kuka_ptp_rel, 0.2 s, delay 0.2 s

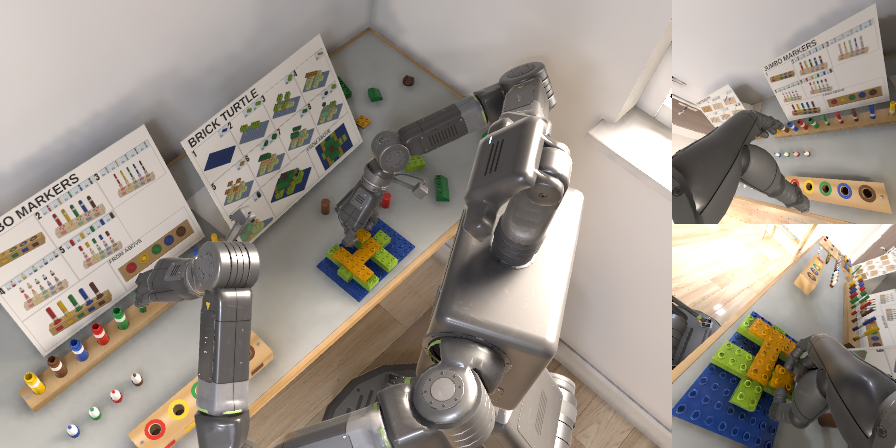R joints -7 67 -28 118 76 -43 -40, 265 -257 34, -5 0 -100, 43 90 -2, 16, tips 17 25 107, 18 67 108, 7 45 62, -10 43 55, -22 42 51. L joints 66 33 -48 116 45 -107 57, 470 135 335, 0 0 -100, -100 0 0, 96, tips 15 12 123, 21 -106 124, 4 -106 125, -13 -107 122, -28 -104 102. Torso joints 371. Base. Camera 92 596 1455, 14 -51 -85, -95 -32 4

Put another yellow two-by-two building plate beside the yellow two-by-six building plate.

R: PTP_REL {A1 0.01, A2 -0.45, A3 -0.28, A4 -0.43, A5 -0.28, A6 0.11, A7 -0.26}
R: GRIP(0.8)
